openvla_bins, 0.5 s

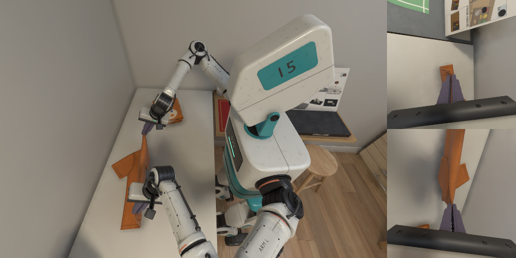R -251 16 914, -50 49 71, -87 -25 -43, 3. L -215 306 670, -48 65 59, -87 -26 -43, 5. Base. Camera 1675, 1 -64 -77

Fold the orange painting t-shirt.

160 147 155 129 134 122 1 159 147 155 129 135 122 14 128 128 128
